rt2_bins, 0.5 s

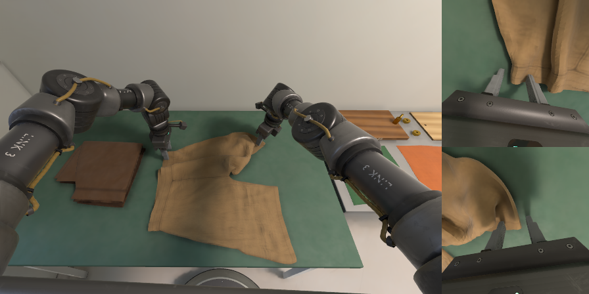R 703 -154 27, 8 15 -99, 77 -64 -3, 44. L 619 247 25, -5 0 -100, -100 -4 5, 47. Base. Head 2 52. Camera 126 3 695, 62 3 -78, 4 -100 0

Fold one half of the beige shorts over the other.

0 127 128 119 128 128 128 154 127 128 121 128 128 128 146 128 128 128 128 128
